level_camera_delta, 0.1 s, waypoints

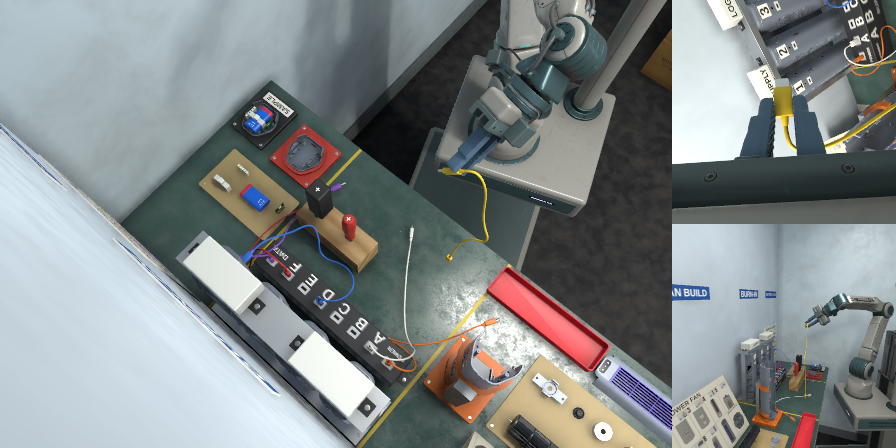R 148 836 398, -64 60 -48, 61 77 16, 15. Camera 1351, -5 94 34, 100 5 0

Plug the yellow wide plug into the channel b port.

R500500499500501500485
